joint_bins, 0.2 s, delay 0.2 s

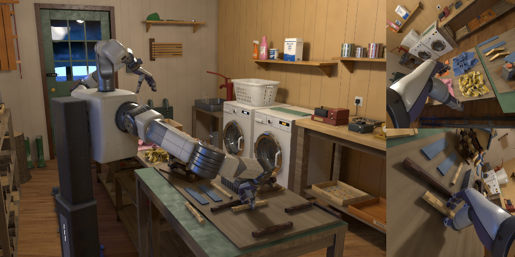R joints 15 77 -35 91 115 -50 -90, 462 -432 29, 22 -6 -97, 25 97 0, 30, tips 15 25 124, 24 69 125, 6 69 126, -10 40 66, -21 39 60. L joints 107 76 -68 110 -94 93 -147, 480 380 436, 0 0 -100, -100 0 0, 96, tips 15 12 123, 21 -106 124, 4 -106 125, -13 -107 122, -28 -104 102. Torso joints 753. Base. Camera -593 -1330 685, 62 75 -23, 77 -64 0

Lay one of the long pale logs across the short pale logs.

128 128 128 128 128 128 128 45 128 130 128 128 126 128 128 126 127 128 128 128 128 128 128 128 128 128 128 128 128 128 255 128 128 128 128 128 128 128 128 128 128 128 128 128 128 128 128 128 128 128
